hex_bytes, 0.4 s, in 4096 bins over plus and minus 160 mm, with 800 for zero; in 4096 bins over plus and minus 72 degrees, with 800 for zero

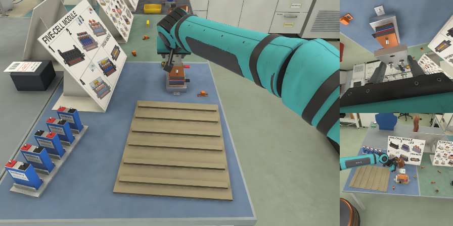R 21 391 785, -1 70 71, -100 0 -1, 58. Base. Camera 541, 1 65 76, 100 -2 0

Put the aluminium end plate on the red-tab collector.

82B7879DB7F47FD7F8958800800800
